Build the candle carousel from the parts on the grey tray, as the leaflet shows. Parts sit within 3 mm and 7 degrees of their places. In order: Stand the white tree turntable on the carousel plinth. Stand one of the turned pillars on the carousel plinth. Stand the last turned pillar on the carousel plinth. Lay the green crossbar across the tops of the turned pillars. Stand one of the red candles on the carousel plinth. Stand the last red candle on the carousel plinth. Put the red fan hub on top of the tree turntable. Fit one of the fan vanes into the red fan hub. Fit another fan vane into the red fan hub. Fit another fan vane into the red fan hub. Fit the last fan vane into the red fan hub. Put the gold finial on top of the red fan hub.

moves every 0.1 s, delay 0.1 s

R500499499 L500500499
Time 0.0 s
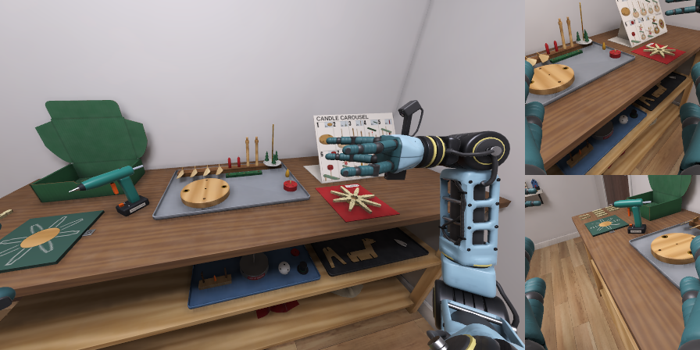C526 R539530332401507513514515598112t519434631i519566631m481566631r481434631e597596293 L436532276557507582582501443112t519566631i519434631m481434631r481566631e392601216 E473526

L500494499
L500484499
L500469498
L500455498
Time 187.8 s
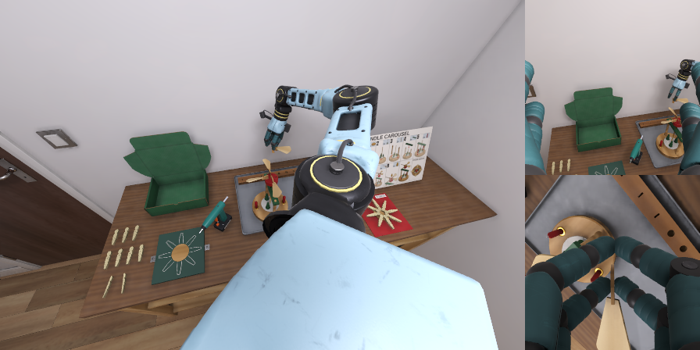C549 R512630404477596488546522586000t519495631i519508631m481508631r481492631e555554344 L419492233499507600600501501112t519566631i519434631m481434631r481566631e403560159 E437549

R511499466490476501500e505503497
R508499463490476501500e506504495
R507500461490476501500
R504500458491476501500
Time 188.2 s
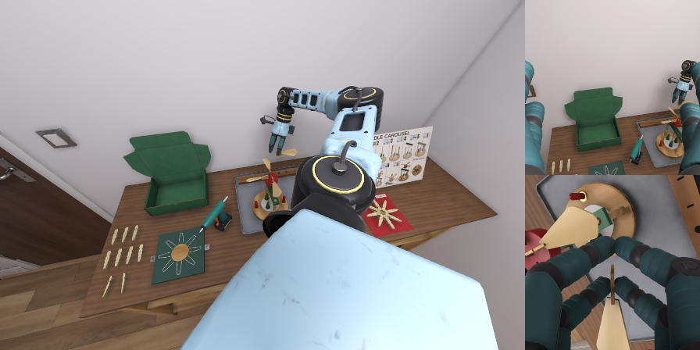C549 R515629393481594472522532592000t519495631i519508631m481508631r481492631e557554343 L419492233499507600600501501112t519566631i519434631m481434631r481566631e403560159 E437549

R502500456491476501500
R500499455491476501500
R499499455491477501500
R499499461492480500500
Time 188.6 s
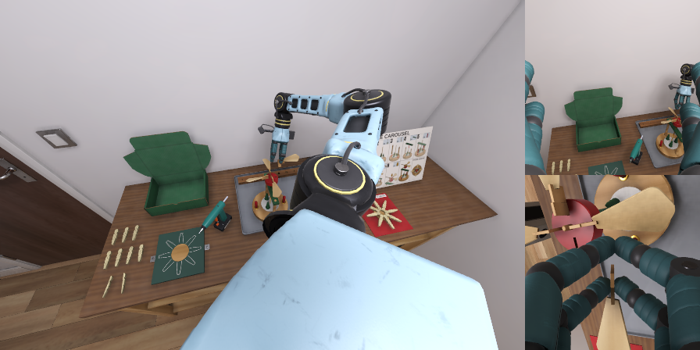C549 R515629380489591460497540592000t519495631i519508631m481508631r481492631e560555341 L419492233499507600600501501112t519566631i519434631m481434631r481566631e403560159 E437549

R499500468493484500500
R500499479495490500500
hold
hold
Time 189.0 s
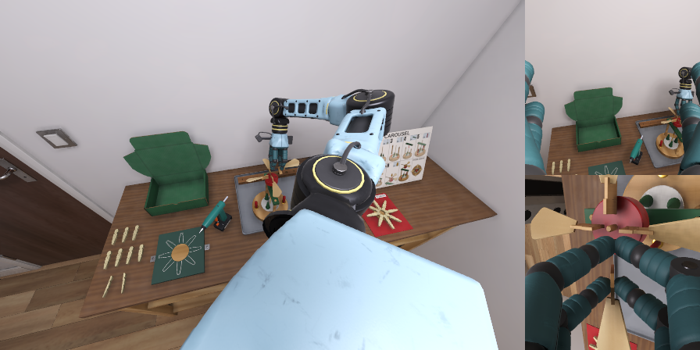C549 R515629371496588452482546587000t519495631i519508631m481508631r481492631e562554340 L419492233499507600600501501112t519566631i519434631m481434631r481566631e403560160 E437549

hold
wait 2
R494502498501499497500
R487504497501499495500
R483505496501499493500
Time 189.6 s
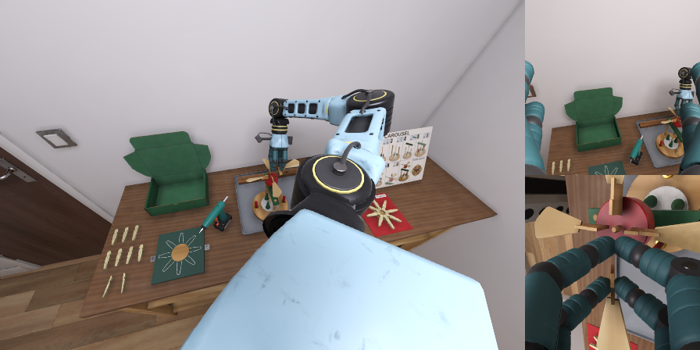C549 R515629370497587452482547586000t519495631i519508631m481508631r481492631e561554340 L419492233499507600600501501112t519566631i519434631m481434631r481566631e403560159 E437549

R483505496501499493500
R488504497
R494503497
R498502498
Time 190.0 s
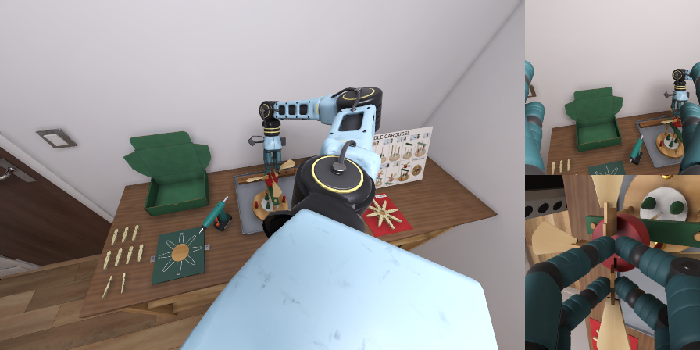C549 R510631369504588452484548586000t519495631i519508631m481508631r481492631e557554343 L419492233499507600600501501112t519566631i519434631m481434631r481566631e404560159 E437549

R500501497503500500500
R501500496509499502500
R501498493516499503500
R501497491521499505500e534501477
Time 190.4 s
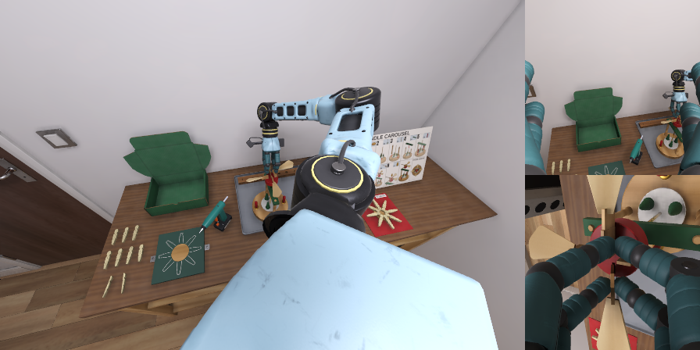C549 R510632369504589455484545588000t519495631i519508631m481508631r481492631e557554343 L419492233499507600600501501112t519566631i519434631m481434631r481566631e403560159 E437549

R501497490524499506500e536502474
R501497489525499506500e536503471
R500498490524499507500
R499498491520500509500
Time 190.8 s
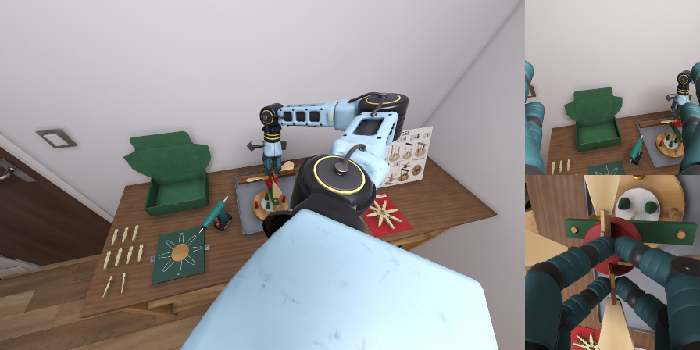C549 R510632367500597478481522596000t519495631i519508631m481508631r481492631e568555335 L419492233499507600600501501112t519566631i519434631m481434631r481566631e403560160 E437549

R500498494514500510500
R502498496507500512500t500502499
R505499498501500514500
R507499500498500516500
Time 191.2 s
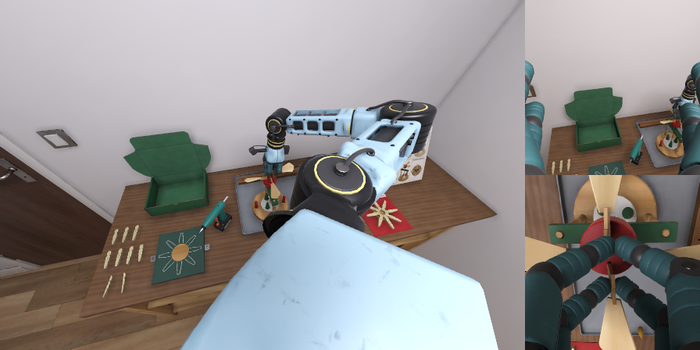C549 R509631366490599496480502598000t519495631i519508631m481508631r481492631e576555328 L419492233499507600600501501112t519566631i519434631m481434631r481566631e403560160 E437549

R508500501497500516500
R507501500498500512500
R505503499
R503503499
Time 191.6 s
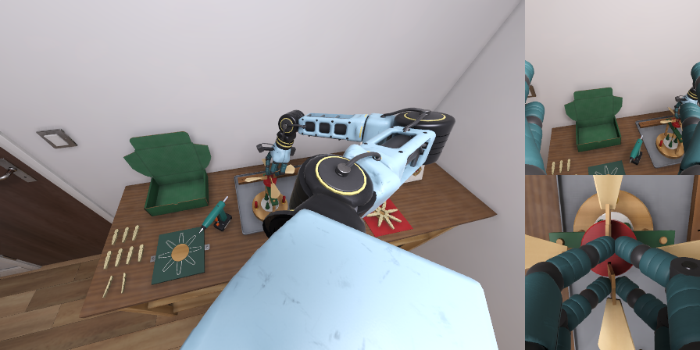C549 R511631366475596494479501598000t519495631i519508631m481508631r481492631e580556321 L419492233499507600600501501112t519566631i519434631m481434631r481566631e403560160 E437549

hold
hold
hold
hold
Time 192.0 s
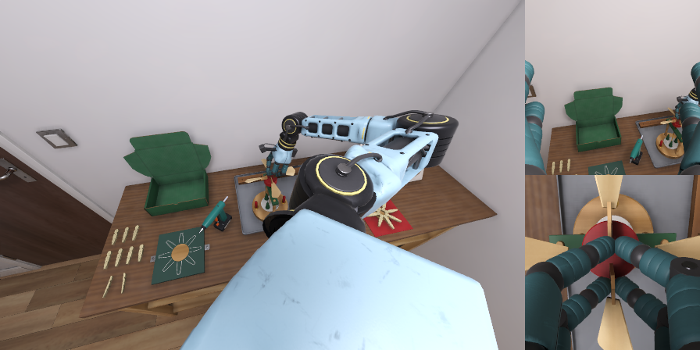C549 R512632366472596493479501598000t519495631i519508631m481508631r481492631e581557320 L419492233499507600600501501112t519566631i519434631m481434631r481566631e403560160 E437549

R502501499
R502504499
R502505499
R501505499
